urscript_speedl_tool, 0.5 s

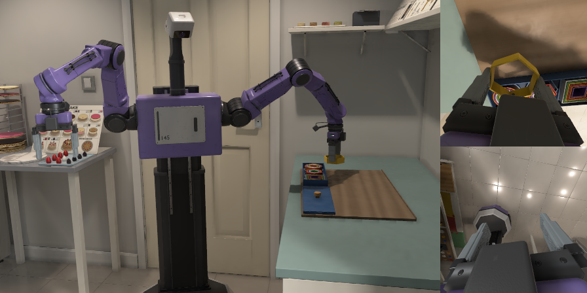R -492 279 1303, 0 100 0, -99 0 -14, 94. L 513 470 1990, 1 100 0, -48 1 -88, 79. Camera 1344, 0 20 98, 100 2 0

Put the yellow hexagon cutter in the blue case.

speedl(in_tool([0.000, 0.000, 0.000, 0.00, 0.00, 0.00]), a=5) # right
rq_move(0) # right
speedl(in_tool([-0.100, 0.144, 0.027, 0.00, 0.00, 0.30]), a=5) # left
rq_move(65) # left
